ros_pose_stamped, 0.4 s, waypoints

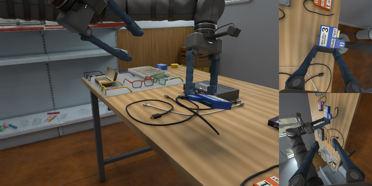R 482 233 290, 64 52 -57, -45 -36 -82, 50. L 674 290 141, -13 -36 -92, -91 -33 25, 58. Camera 486 -294 334, 3 95 -30, 100 -4 -3
right_pose: {position: {x: 0.4822, y: 0.2328, z: 0.2904}, orientation: {x: -0.801, y: 0.381, z: -0.198, w: 0.417}}
right_gripper: {position: 0.0499}
left_pose: {position: {x: 0.6735, y: 0.2895, z: 0.1415}, orientation: {x: 0.813, y: -0.549, z: 0.049, w: 0.188}}
left_gripper: {position: 0.0584}

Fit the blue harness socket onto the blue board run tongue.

right_pose: {position: {x: 0.4826, y: 0.2331, z: 0.2905}, orientation: {x: -0.802, y: 0.380, z: -0.197, w: 0.416}}
left_pose: {position: {x: 0.7231, y: 0.2387, z: 0.1068}, orientation: {x: 0.751, y: -0.647, z: 0.096, w: 0.094}}
left_gripper: {position: 0.0450}
